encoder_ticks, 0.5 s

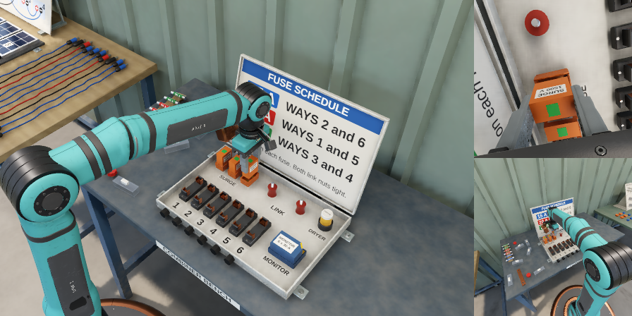R joints 30 0 103 0 77 -100, 575 -293 74, -1 0 -100, -94 34 0, 43. Camera -330 -598 1032, 67 26 -70, 35 -94 -1
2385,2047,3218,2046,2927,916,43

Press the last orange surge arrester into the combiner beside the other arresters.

2384,2047,3235,2047,2905,922,33
